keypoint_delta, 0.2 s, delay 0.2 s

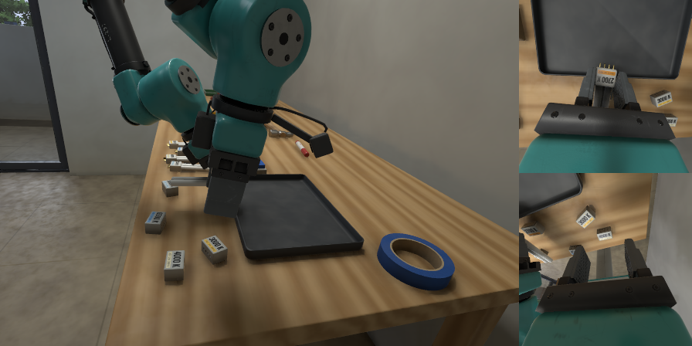R -32 170 320, -17 99 -2, 13 0 -99, 56. L -36 230 515, 56 82 8, 14 0 -99, 31. Camera 308, 4 40 92, 100 -10 0

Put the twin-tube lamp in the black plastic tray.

R501499498499501500499500500 L610503526496499531504499470
